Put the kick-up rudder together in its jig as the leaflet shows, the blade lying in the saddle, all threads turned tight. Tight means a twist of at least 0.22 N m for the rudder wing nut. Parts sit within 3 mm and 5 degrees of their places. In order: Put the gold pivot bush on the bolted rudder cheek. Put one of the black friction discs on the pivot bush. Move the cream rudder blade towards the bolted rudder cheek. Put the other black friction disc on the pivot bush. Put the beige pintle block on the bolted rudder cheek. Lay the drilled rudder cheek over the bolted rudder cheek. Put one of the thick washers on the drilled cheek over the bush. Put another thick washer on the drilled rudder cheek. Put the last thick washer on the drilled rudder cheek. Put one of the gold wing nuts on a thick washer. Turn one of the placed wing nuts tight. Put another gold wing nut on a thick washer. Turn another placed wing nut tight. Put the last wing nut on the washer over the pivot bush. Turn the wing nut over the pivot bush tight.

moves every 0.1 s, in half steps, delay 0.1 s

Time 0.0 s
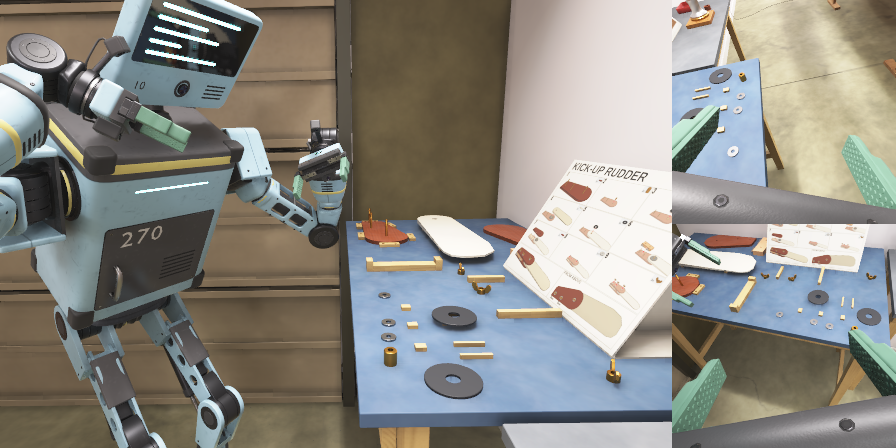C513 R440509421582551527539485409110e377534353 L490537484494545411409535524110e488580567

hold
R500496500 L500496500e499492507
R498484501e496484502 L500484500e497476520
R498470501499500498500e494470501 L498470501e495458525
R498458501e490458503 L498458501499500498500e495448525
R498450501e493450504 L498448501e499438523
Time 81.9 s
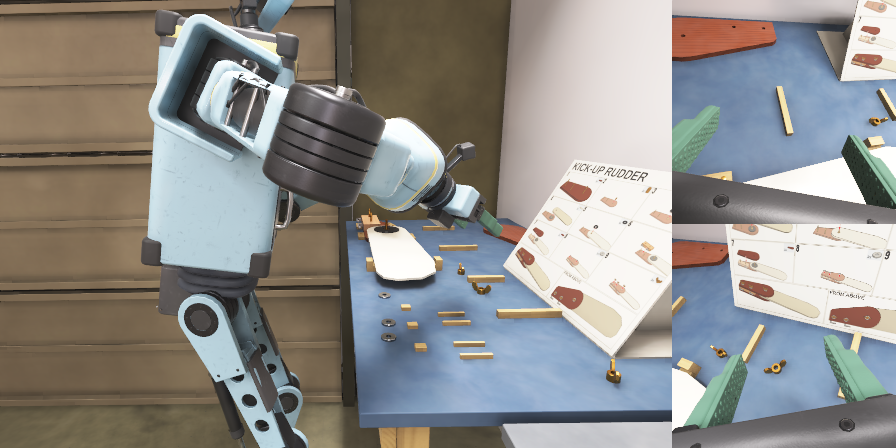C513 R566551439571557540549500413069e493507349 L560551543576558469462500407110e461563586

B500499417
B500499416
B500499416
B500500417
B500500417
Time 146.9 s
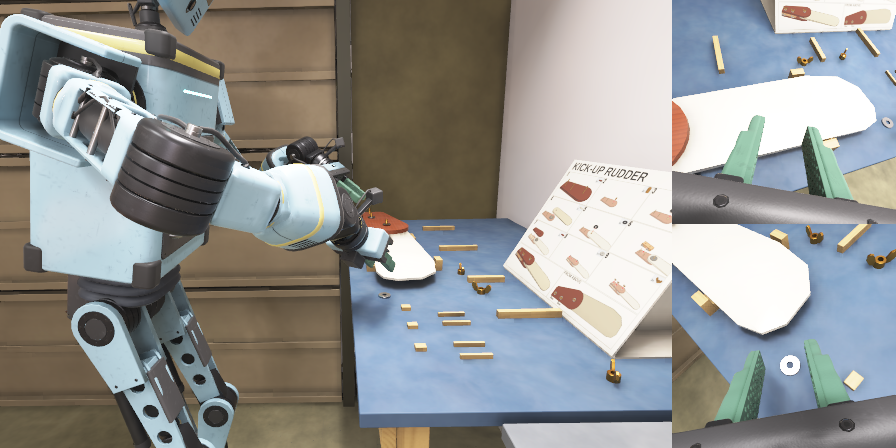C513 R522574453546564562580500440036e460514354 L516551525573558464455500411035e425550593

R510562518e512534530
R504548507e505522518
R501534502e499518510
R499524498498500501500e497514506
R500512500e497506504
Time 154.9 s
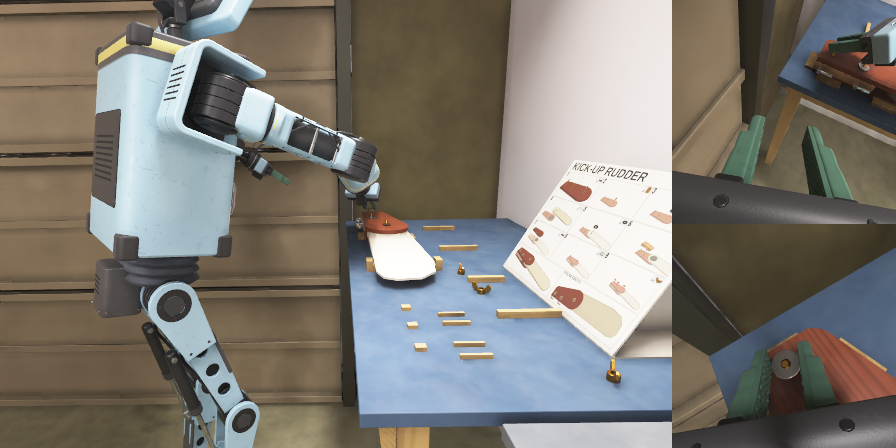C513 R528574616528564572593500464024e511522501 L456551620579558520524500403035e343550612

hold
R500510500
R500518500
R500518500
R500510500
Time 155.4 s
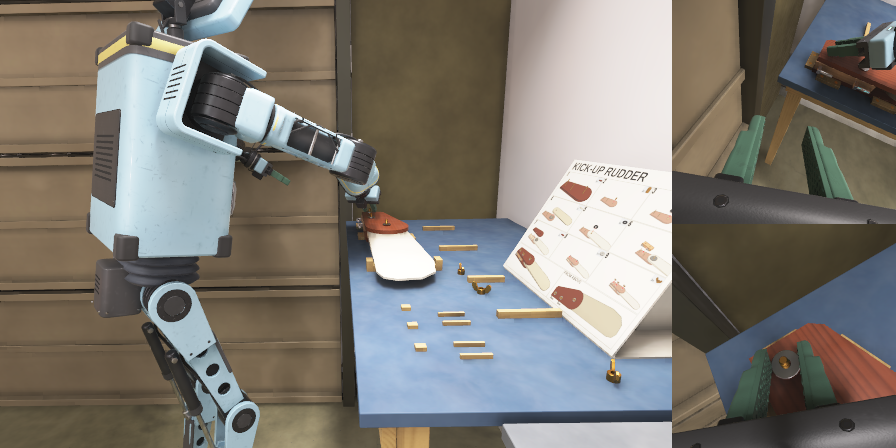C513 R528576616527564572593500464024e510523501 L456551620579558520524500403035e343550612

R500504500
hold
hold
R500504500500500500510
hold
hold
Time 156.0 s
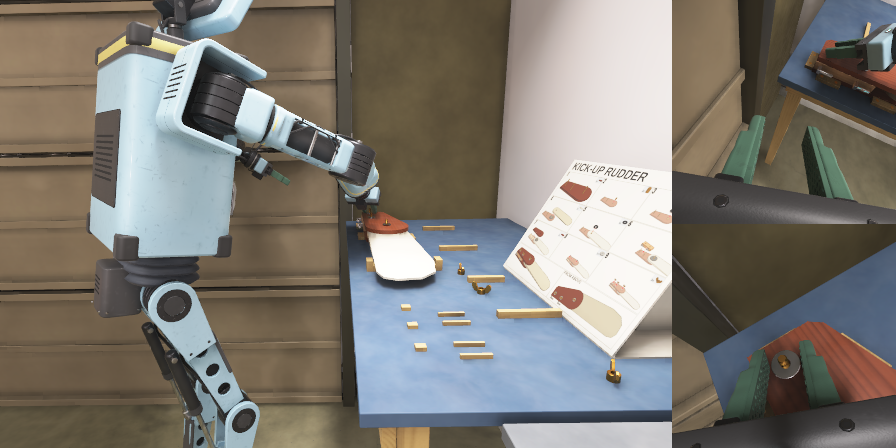C513 R528577616528564572593500464034e510524501 L456551620579558520524500403035e343550612

hold
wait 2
R500468500
R502436495498500501497e524462489
R513434466494498501500
R525464428486498503500
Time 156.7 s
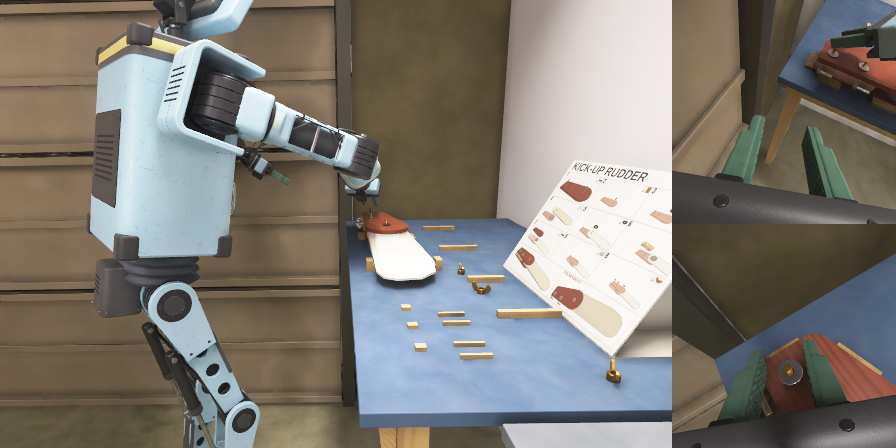C513 R528568615527564572593500464031e512520500 L456551620579557520524500403035e343550612

R533486405481496503500
R537498396480494504500
R538504393478494505500e534468425
R538506393477496503500e528468426
R538506393477496503500e522472427
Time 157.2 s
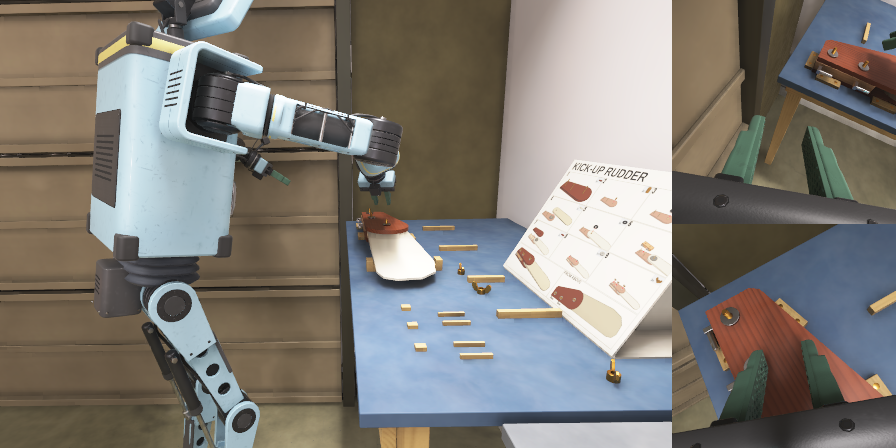C513 R538565588523577560595496468031e523511481 L456551620579558520524500403035e343550612

R537508391478494505500e516476425
R537504391479494507500e512476425
R536504390478494505500e507478428
R536504390480494504500e502480433
R537504391481494506500e499480435
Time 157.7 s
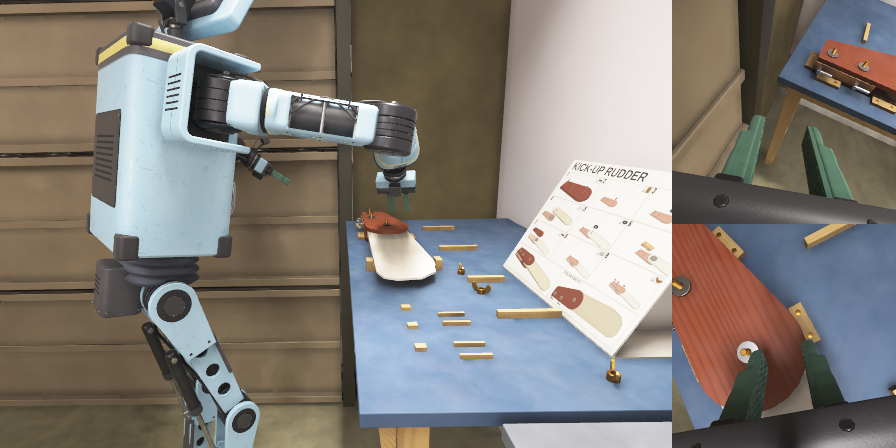C513 R549567555517589543597494475031e527504457 L456551620579557520524500403035e343550612

R537506391479494507500
R537506391478494505500
R537502391478494505500
R537502391479494507500
R537502391481494506500
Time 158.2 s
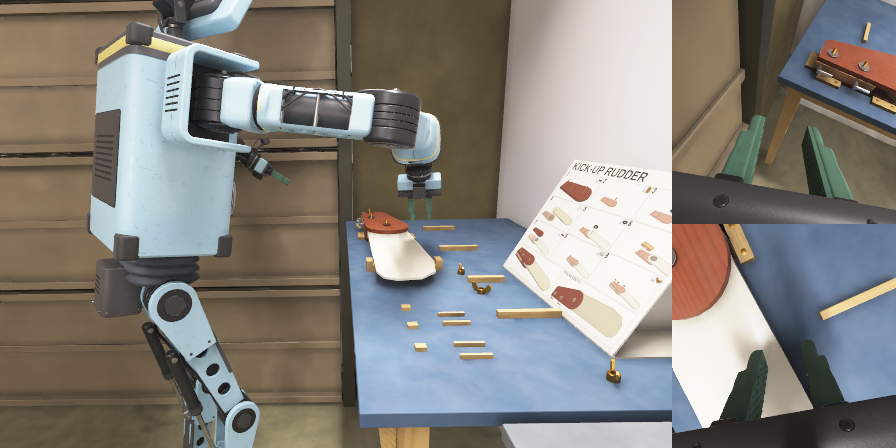C513 R558567529510596527598495481031e526500444 L456551620579558520524500403035e342550612

R535502392481494506500
R536502394479494507500
R536502394479494507500
R533502398481496506500
R531502406482496505500e493488479
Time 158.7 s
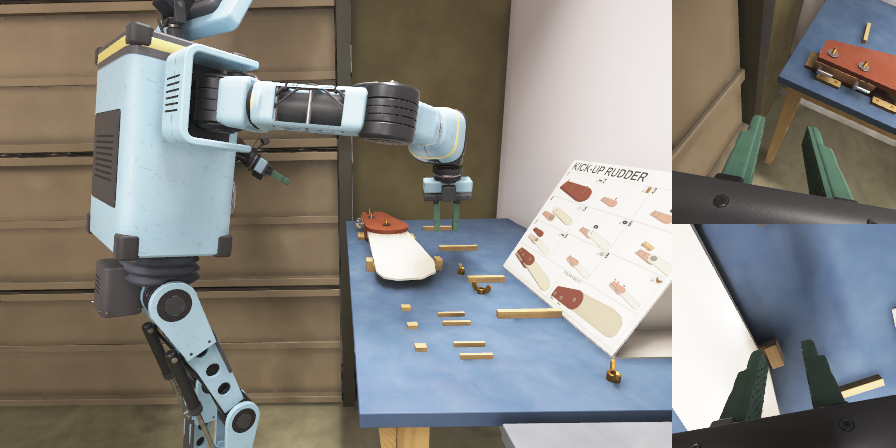C513 R568568499503600508599498487031e523498433 L456551620579558520524500403035e342550612

R522502431487496505500
R514500458493498504500
R507502480
R503500494497500499500
hold
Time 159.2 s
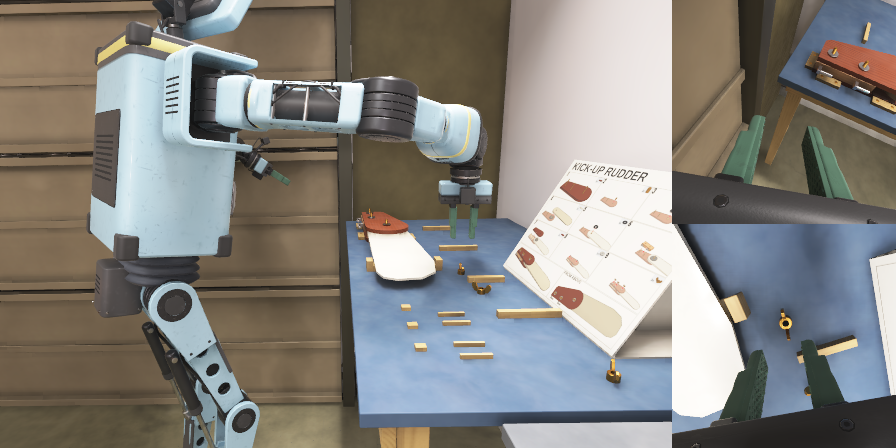C513 R572568485500600500599500489031e522497429 L456551620579558520524500403035e342550612

hold
R501530502
R503560501
R503574501500502500500
R505570502
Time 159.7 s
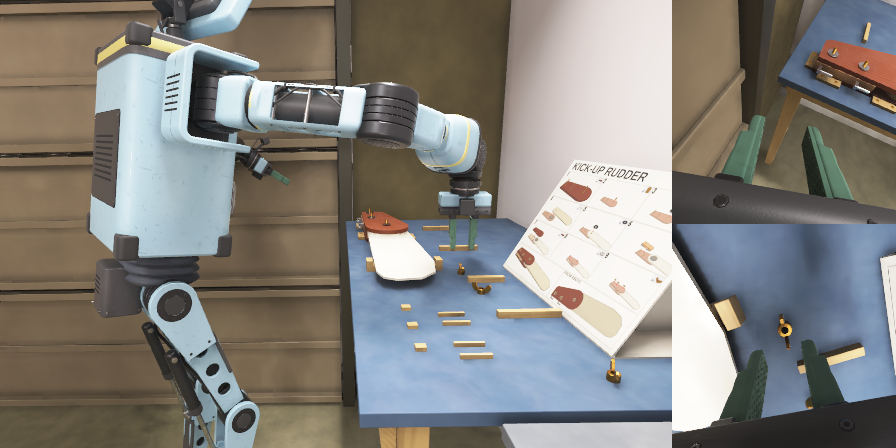C513 R573577486500600500599500489031e522499431 L456551620579558520524500403035e342550612

R503560501
R500546500
R500532500
R500520500
R500510500
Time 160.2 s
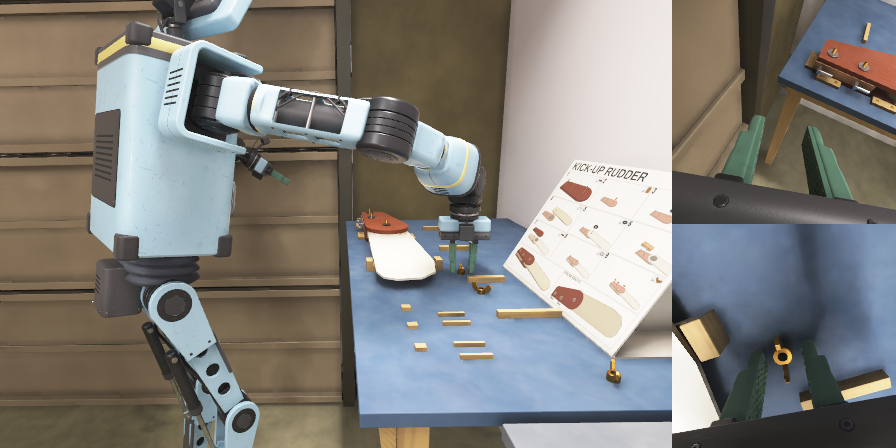C513 R573590486500600500599500489031e523505435 L456551620579558520524500403035e343550612

hold
hold
R500500500500500500468
hold
hold
hold
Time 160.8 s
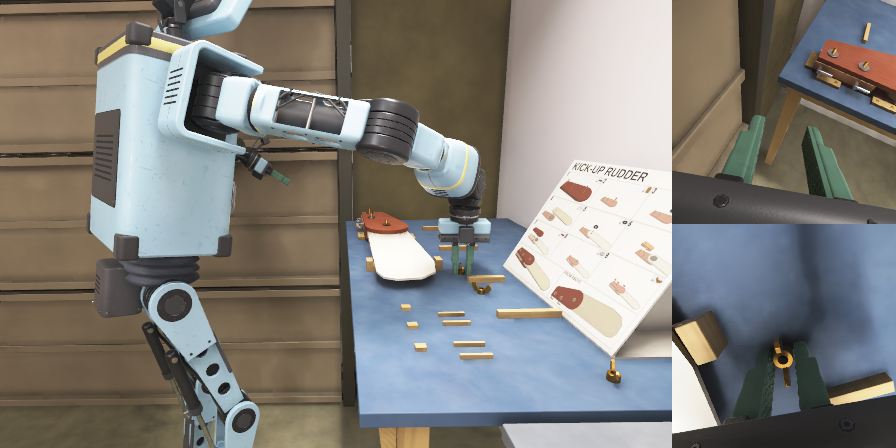C513 R573591486500600500599500489016e523505435 L456551620579558520524500403035e343550612

hold
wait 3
R500466500
R499428503
R494406510
R487406518499498503500
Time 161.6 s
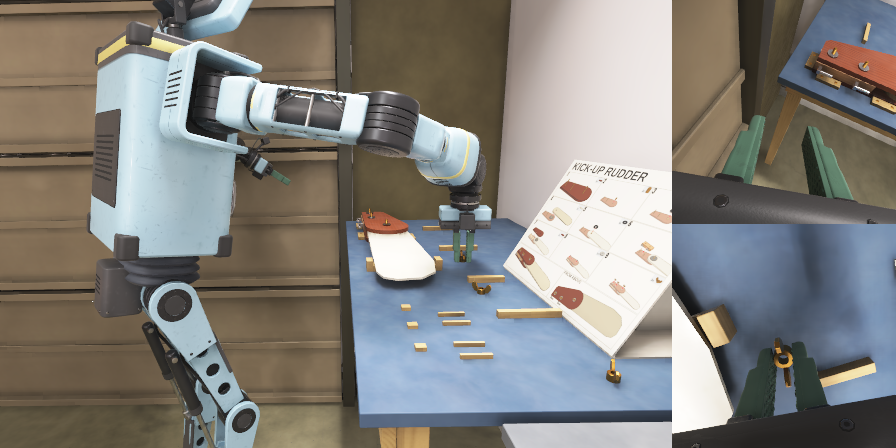C513 R573580486501600500599499489016e523502433 L456551620579558520524500403035e343550612

R487432527500484500500e504472500
R484466534500470500500
R481486540498462501500
R480490547500462500500
R477498549500462500500
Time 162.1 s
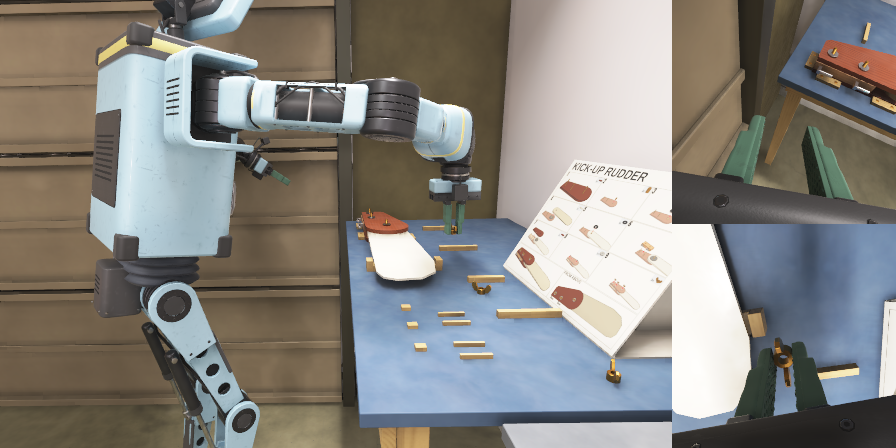C513 R569567495500600500599500512016e524497433 L456551620579558520524500403035e343550612

R475502550500462500500
R474502553500462500500
R474500553500462500500
R476500552500462500500
R476500552500462500500
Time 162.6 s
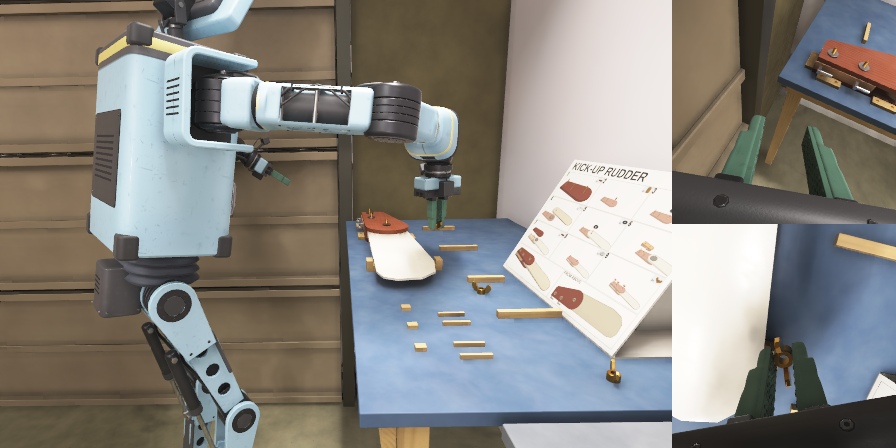C513 R562568509500600500589500546016e526498441 L456551620579558520524500403035e343550612

R476502552500462500500
R476500552500462500500
R476500552500462500500
R476500552500462500500e505496538
R474500553500462500500e504496541
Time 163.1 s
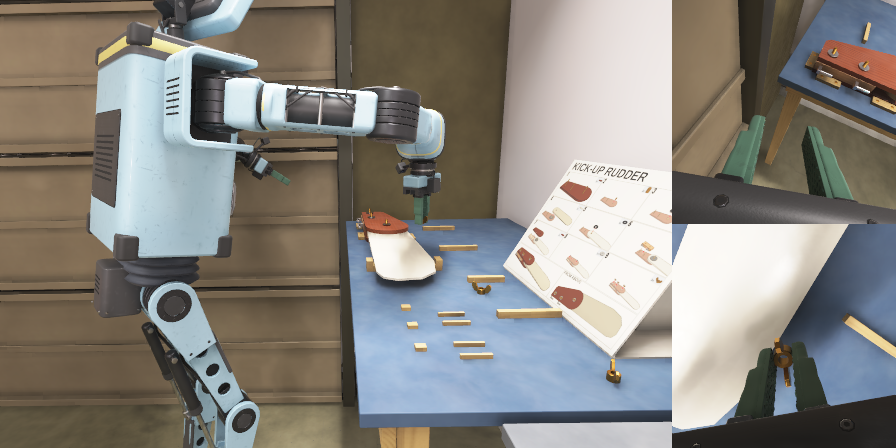C513 R555568523500600500566500575016e528499451 L456551620579558520524500403035e343550612

R474500553500462500500e501500540
R476500552502462499500e500500541
R475502550500462500500
R475502550500462500500
R475502550500464500500
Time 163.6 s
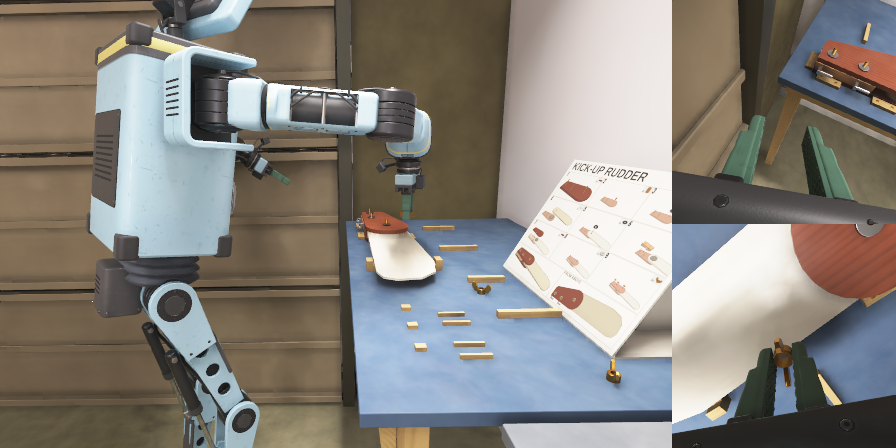C513 R548568538500600500534500594016e528498463 L456551620579558520524500403035e343550612

R474500553500464500500
R474500553500462500500
R476500552502462499500
R476500552502462499500
R476500552500462500500
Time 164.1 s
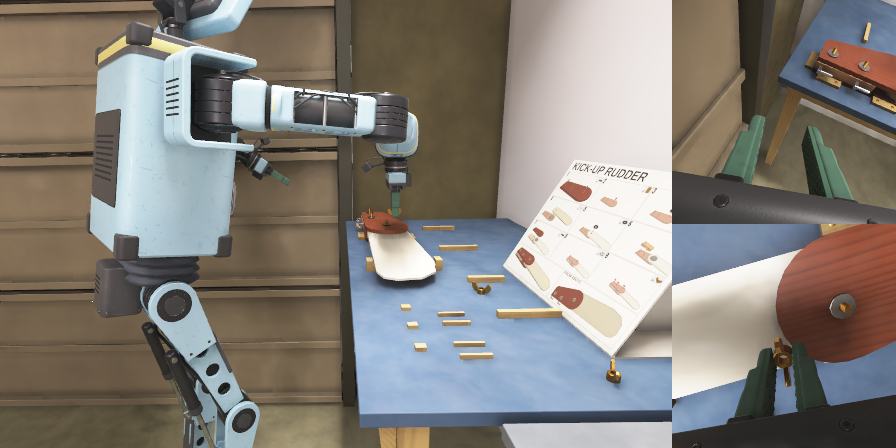C513 R541568552500600500499500600016e527499476 L456551620579558520524500403035e343550612

R475500550500462500500
R475500550500462500500
R476502552500462500500
R474502553502462499500
R474500553501462497500
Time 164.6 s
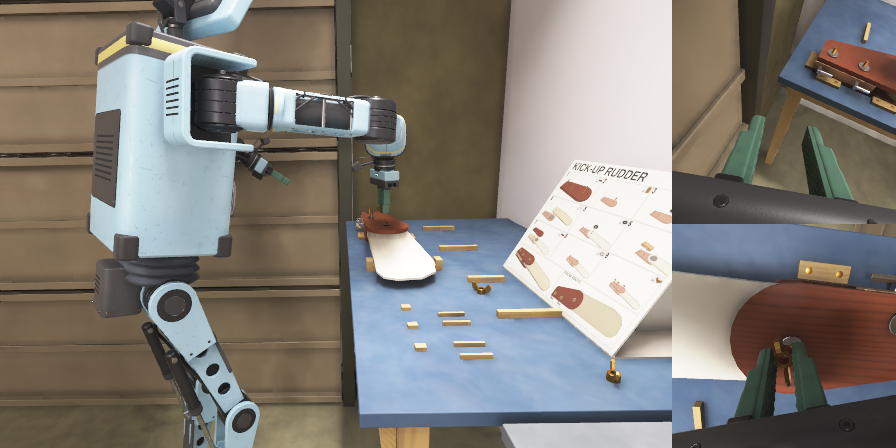C513 R533568568500600500459500591016e522500492 L456551620579558520524500403035e343550612

R475500550499462498500
R475500550500464500500
R478500544500468500500
R483500536500474500500
R491500521502484499500
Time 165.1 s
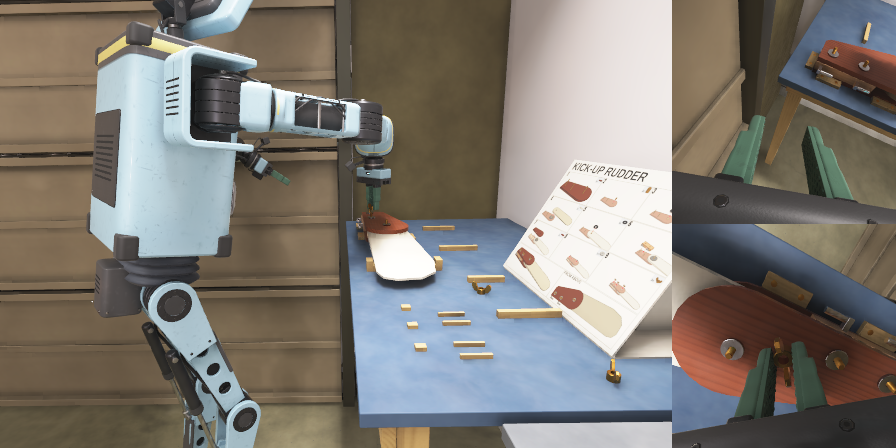C513 R528568579500600500434500575016e516501503 L456551620579558520524500403035e343550612

hold
R502500499500500500500
hold
hold
B501499501
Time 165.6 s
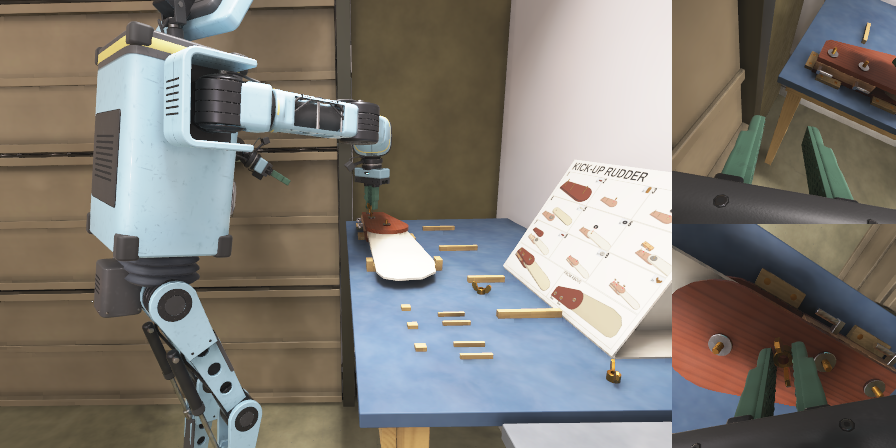C513 R527568581500600500431500572016e514501506 L456551620579558520524500403035e343550612

B505495509
B513487523
B521480537
B525476544
R504502500 B524477543
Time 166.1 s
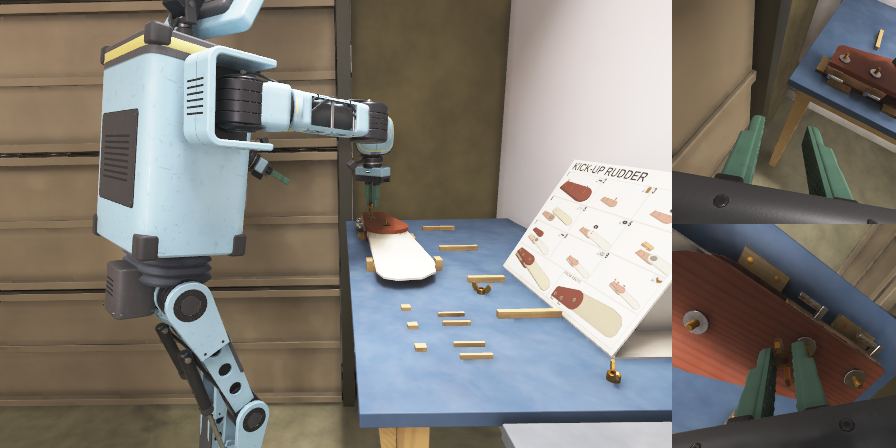C513 R529568590500600500425500566016e521501512 L456551623577557526532500405035e343550607

B518482534
B510491518
hold
hold
hold
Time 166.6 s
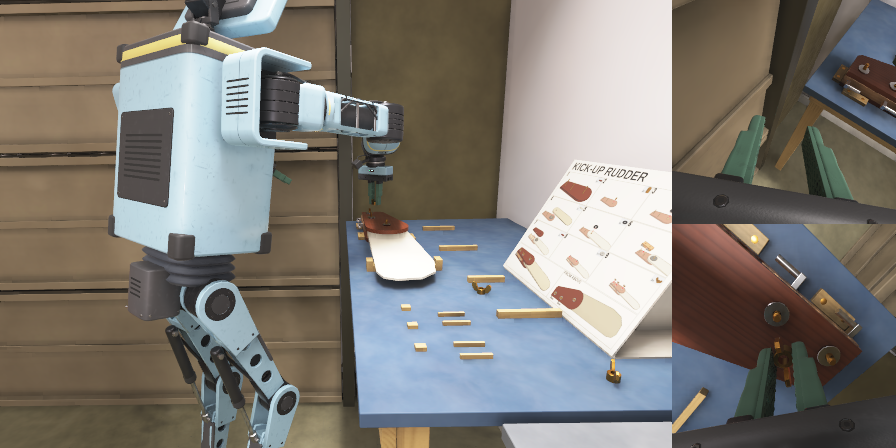C513 R532568600500600500420500560016e532501524 L456551627575558533540500408035e345550600

hold
hold
hold
hold
R498500496
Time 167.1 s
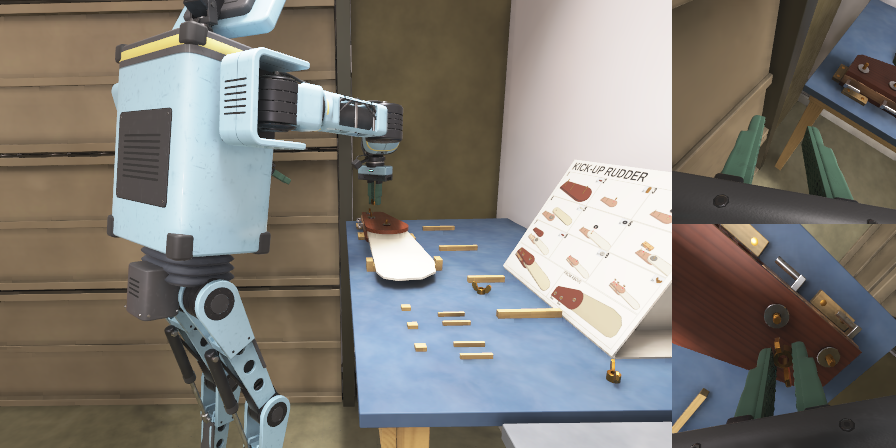C513 R531568600500600500420500560016e531501523 L455551627575558533540500408035e344550600

R490506485
R482514476
R483522477
R490522485
R494514494
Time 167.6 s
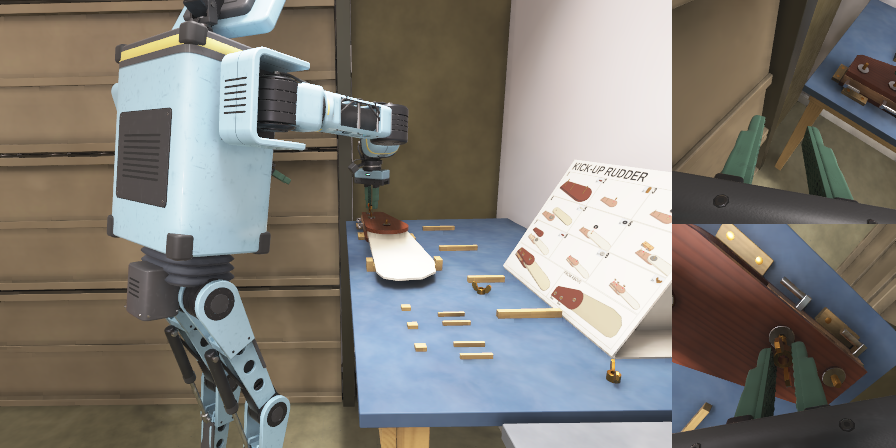C513 R528572595500600500420500560016e534502520 L455551627575558533540500408035e344550600

hold
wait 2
R501502497
R501504497
R502506499
R503508501
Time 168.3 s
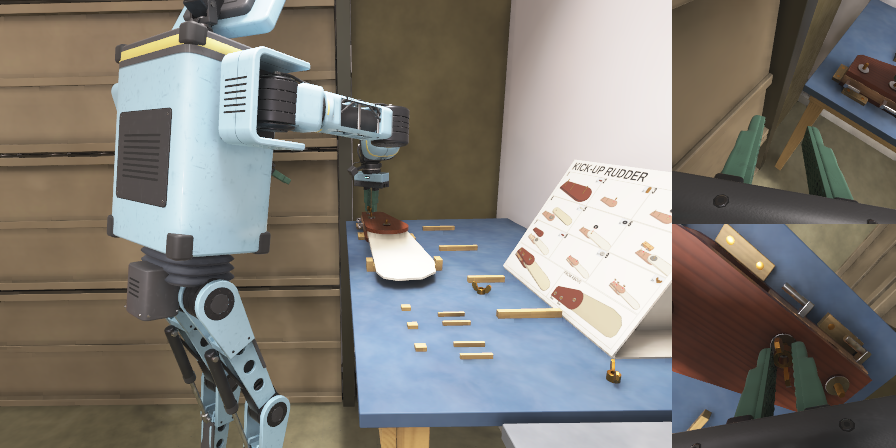C513 R528573595500600500420500560016e535503519 L455551627575558533540500408035e344550600

R501510502
R501510502
R500508500
hold
hold
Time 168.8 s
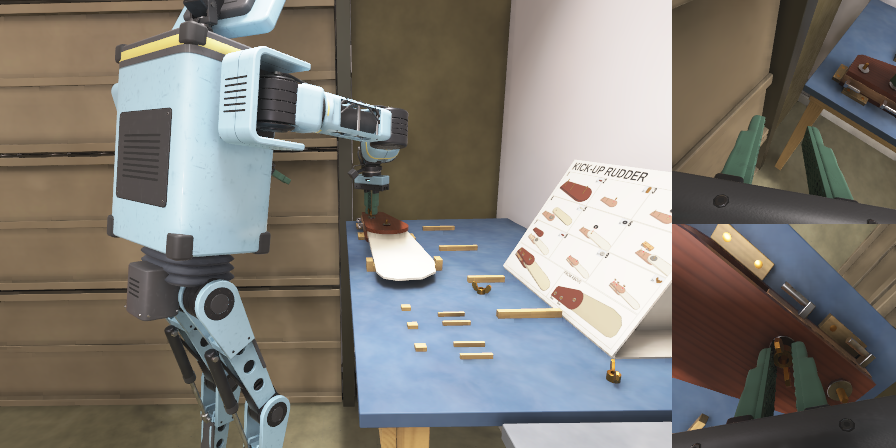C513 R528576595500600500420500560016e534504519 L455551627575558533540500408035e344550600

R502504499
R502506499500508500500
R499506498500544500500
R501502497498582501500
R499500498498598501500
R499500498500602500500
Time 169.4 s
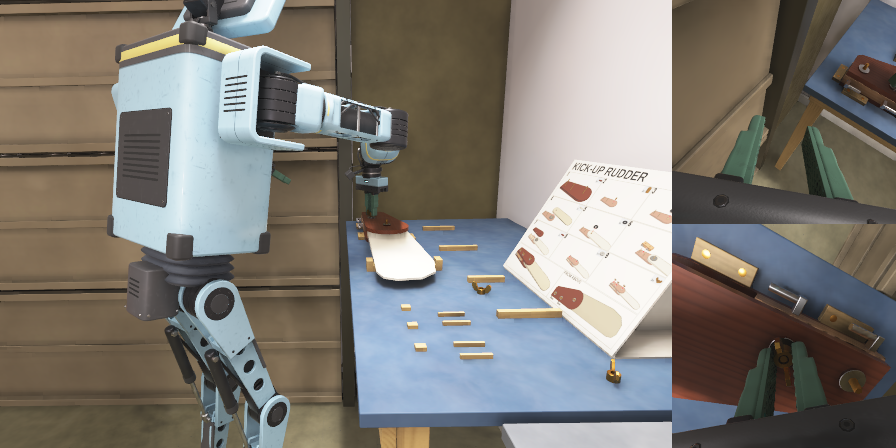C513 R528577595500600500443500582016e534505519 L455551627575558533540500408035e344550600

R499500498500602500500
R497500499499602503500
R497500499499602503500
R497500499500602500500
R496500500500602500500
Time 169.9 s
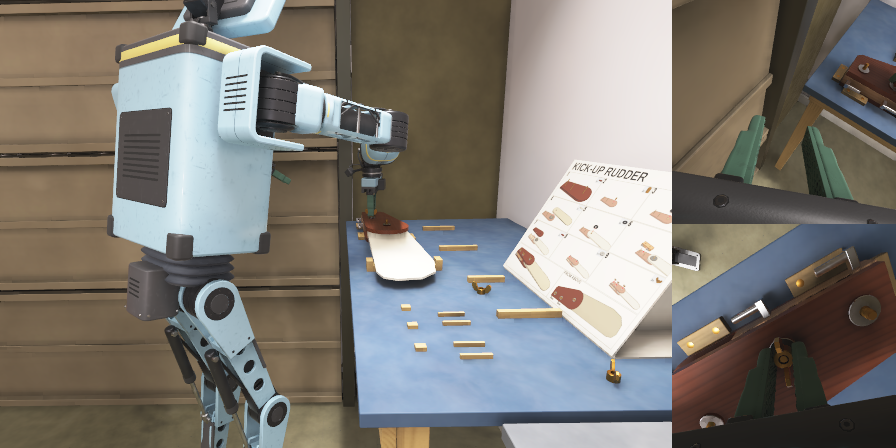C513 R528577595500600500536500593016e534506519 L455551627575558533540500408035e344550600

R496500500499602503500
R496500502501602502500
R496500502501604502500
R496500502501602502500
R497500504501602502500
